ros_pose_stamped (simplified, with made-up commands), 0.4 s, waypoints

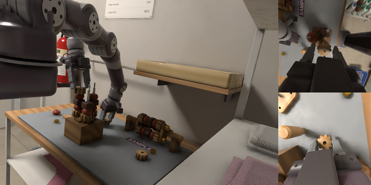R 556 79 45, 4 34 -94, 99 -11 0, 46. L 367 58 247, 0 -34 -94, -100 1 0, 60. Base. Camera -109 -621 405, 78 59 -19, 62 -77 14
right_pose: {position: {x: 0.5561, y: 0.0790, z: 0.0450}, orientation: {x: -0.734, y: -0.657, z: -0.129, w: 0.115}}
right_gripper: {position: 0.0461}
left_pose: {position: {x: 0.3668, y: 0.0581, z: 0.2466}, orientation: {x: 0.694, y: -0.698, z: 0.122, w: 0.124}}
left_gripper: {position: 0.0602}
base: {forward: 0.0000, left: 0.0000, turn_left: 0.000}

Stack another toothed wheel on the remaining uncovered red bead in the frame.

right_pose: {position: {x: 0.5401, y: 0.0741, z: 0.1463}, orientation: {x: -0.757, y: -0.630, z: -0.135, w: 0.110}}
right_gripper: {position: 0.0425}
left_pose: {position: {x: 0.3733, y: 0.0929, z: 0.2675}, orientation: {x: 0.702, y: -0.704, z: 0.077, w: 0.078}}
base: {forward: -0.0001, left: 0.0000, turn_left: 0.000}
